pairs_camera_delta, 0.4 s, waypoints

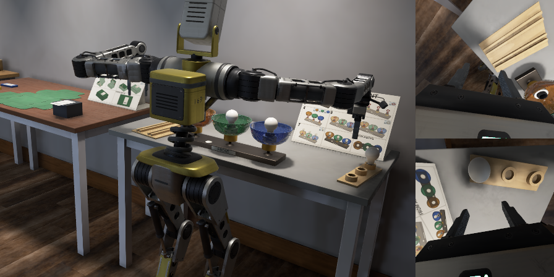R 594 -21 1652, -6 95 30, -37 26 -89, 74. L -329 -214 1934, -5 95 30, 100 3 8, 66. Base. Camera 599, 5 -95 -30

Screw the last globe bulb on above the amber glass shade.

R: position x=+68 y=+23 z=-26 rotation rx=+1.4 ry=-20.8 rz=-7.3 | L: position x=+0 y=+0 z=+0 | base forward=+0 left=+0 turn_left=+0.0
